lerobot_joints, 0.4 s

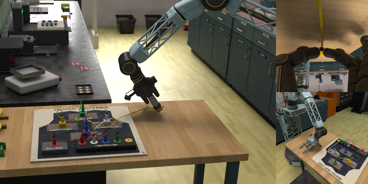R joints 17 61 1 76 -17 75 81, 677 -254 897, -56 -11 -82, 7 -99 9, 6, tips 0 -17 157, 30 99 175, 0 13 160, -30 100 174. Torso joints 590. Base. Camera 1180 1562 1701, -20 -91 -36, -98 20 4
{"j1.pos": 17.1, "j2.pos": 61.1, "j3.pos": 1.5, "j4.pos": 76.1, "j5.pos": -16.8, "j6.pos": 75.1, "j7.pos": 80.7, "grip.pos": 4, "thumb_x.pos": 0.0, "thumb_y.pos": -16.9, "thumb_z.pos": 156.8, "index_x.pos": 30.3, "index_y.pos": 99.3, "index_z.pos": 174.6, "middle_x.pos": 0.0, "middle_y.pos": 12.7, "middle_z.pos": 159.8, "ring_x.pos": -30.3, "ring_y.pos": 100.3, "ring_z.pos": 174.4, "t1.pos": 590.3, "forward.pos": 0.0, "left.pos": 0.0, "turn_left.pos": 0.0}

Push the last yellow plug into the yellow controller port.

{"j1.pos": 17.0, "j2.pos": 59.9, "j3.pos": 1.4, "j4.pos": 76.7, "j5.pos": -16.6, "j6.pos": 75.4, "j7.pos": 80.6, "grip.pos": 0, "thumb_x.pos": 0.0, "thumb_y.pos": -11.9, "thumb_z.pos": 154.2, "index_x.pos": 30.3, "index_y.pos": 95.8, "index_z.pos": 175.8, "middle_x.pos": 0.0, "middle_y.pos": 3.9, "middle_z.pos": 155.2, "ring_x.pos": -30.3, "ring_y.pos": 95.9, "ring_z.pos": 175.7, "t1.pos": 590.5, "forward.pos": 0.0, "left.pos": 0.0, "turn_left.pos": 0.0}
